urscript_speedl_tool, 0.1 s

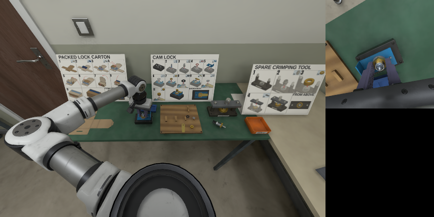R -115 577 437, 0 100 0, -98 0 20, 26. Base. Head 0 50. Camera 630, 0 77 64, 100 0 0

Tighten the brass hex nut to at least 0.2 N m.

speedl(in_tool([0.000, 0.000, 0.000, 0.00, 0.00, 0.00]), a=5)
rq_move(160)
set_base([0.000, 0.000, 0.00])
set_head([0.00, 0.00])
